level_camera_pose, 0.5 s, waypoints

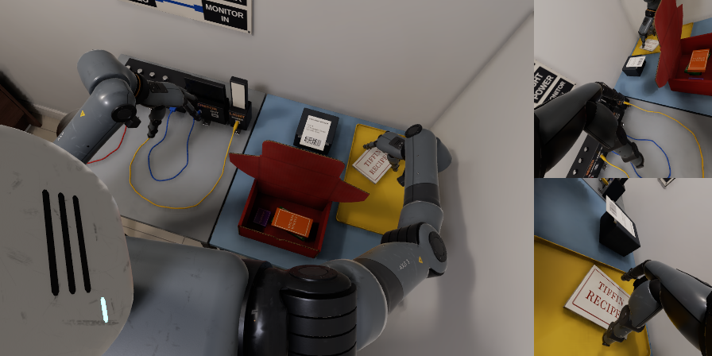R 402 904 507, 16 97 19, -66 -4 75, 69, tips 17 -13 122, 29 102 125, 6 44 75, -13 40 67. L -200 677 459, -7 100 -5, -82 -9 -57, 96, tips 17 13 122, 29 -106 123, 6 -107 125, -18 -107 121. Base. Camera 950, 4 91 42, 100 -4 0
R601726377516597519434496575069t500500500i500500500m500500500r500500500 L450669365493600495418491443096t500500500i500500500m500500500r500500500 B500500500

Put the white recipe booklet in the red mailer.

R600734377516597519434496575069i501503498
